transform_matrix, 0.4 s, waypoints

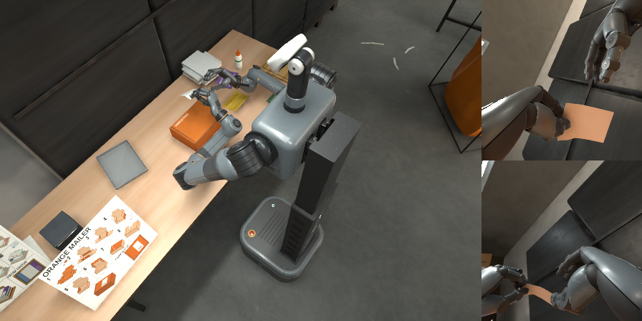R 561 -128 1115, 21 98 3, 64 -16 75, 31, tips 16 23 123, 26 70 125, 6 71 125, -15 71 121. L 545 -11 1146, 95 29 -7, -20 45 -87, 0, tips 23 -45 122, 24 -56 125, 6 -52 124, -13 -48 121. Base. Camera -260 629 2237, 34 -39 -86, -79 -61 -4
right matrix: -0.740 0.638 0.213 0.561 0.140 -0.164 0.976 -0.128 0.658 0.752 0.032 1.115; gripper: 0.031; thumb: 0.016 0.023 0.123; index: 0.026 0.070 0.125; middle: 0.006 0.071 0.125; ring: -0.015 0.071 0.121
left matrix: 0.226 -0.197 0.954 0.545 -0.845 0.448 0.292 -0.011 -0.485 -0.872 -0.065 1.146; gripper: 0.000; thumb: 0.023 -0.045 0.122; index: 0.024 -0.056 0.125; middle: 0.006 -0.052 0.124; ring: -0.013 -0.048 0.121
base: 0.000 0.000 0.000

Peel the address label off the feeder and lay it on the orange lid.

right matrix: -0.714 0.670 0.203 0.556 0.242 -0.036 0.970 -0.135 0.657 0.741 -0.137 1.111; gripper: 0.040; thumb: 0.016 0.017 0.123; index: 0.026 0.076 0.125; middle: 0.006 0.076 0.125; ring: -0.015 0.077 0.121
left matrix: 0.234 -0.230 0.945 0.544 -0.844 0.434 0.315 -0.009 -0.483 -0.871 -0.093 1.140; thumb: 0.025 -0.068 0.110; index: 0.023 -0.037 0.117; middle: 0.006 -0.046 0.120; ring: -0.013 -0.049 0.121
